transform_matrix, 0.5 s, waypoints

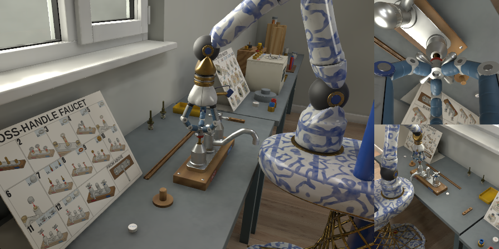R 407 151 166, 1 -1 -100, -24 97 -1, 18, tips 0 -17 132, 14 8 132, -15 8 132. Base. Camera 127 1008 556, 33 -86 -38, -93 -37 5
matrix: -0.972 -0.236 0.010 0.407 -0.236 0.972 -0.012 0.151 -0.007 -0.014 -1.000 0.166; gripper: 0.018; thumb: 0.000 -0.017 0.132; index: 0.014 0.008 0.132; middle: -0.015 0.008 0.132
base: 0.000 0.000 0.000

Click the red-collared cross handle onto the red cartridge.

matrix: -0.972 -0.235 0.010 0.407 -0.235 0.972 -0.013 0.149 -0.006 -0.015 -1.000 0.147; gripper: 0.003; thumb: 0.000 -0.009 0.126; index: 0.002 0.000 0.123; middle: -0.001 0.001 0.123
